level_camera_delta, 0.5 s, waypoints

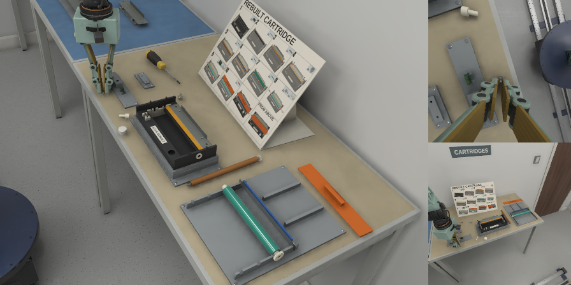R -282 801 1143, 0 100 -3, -100 0 -9, 8. Base. Camera 818, 6 66 75, 100 -8 0

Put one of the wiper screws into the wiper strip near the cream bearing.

R503425498500500500499 B500499500
